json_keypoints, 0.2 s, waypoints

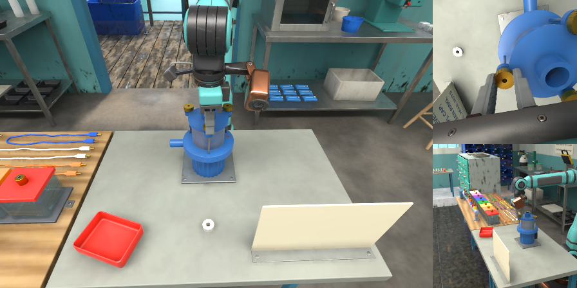R 451 -51 220, 0 0 -100, -100 -6 0, 24. Camera 927 -60 582, -75 4 -66, 4 100 2
{"arm": {"points": [451.0, -51.5, 340.3, 473.4, -49.7, 220.4, 429.4, -52.1, 220.2]}}

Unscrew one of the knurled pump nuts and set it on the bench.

{"arm": {"points": [450.3, -51.6, 340.4, 463.2, -40.7, 220.3, 436.9, -64.0, 220.5]}}
